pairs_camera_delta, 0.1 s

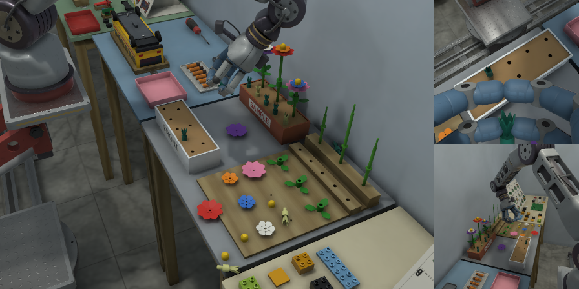R -7 -141 1007, -59 57 57, 12 -64 76, 0, tips 18 -8 130, 18 5 130, -18 11 130, -18 -11 131. Base. Camera 734, 0 -77 -64

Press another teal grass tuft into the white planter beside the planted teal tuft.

position x=-25 y=+8 z=-19 rotation rx=-1.0 ry=-24.5 rz=-3.5 grip=+1 thumb thumb_x=+0 thumb_y=+2 thumb_z=-1 index index_x=+0 index_y=-3 index_z=-2 middle middle_x=+0 middle_y=-3 middle_z=-2 ring ring_x=+0 ring_y=+3 ring_z=-2 | base forward=+0 left=+0 turn_left=+0.0
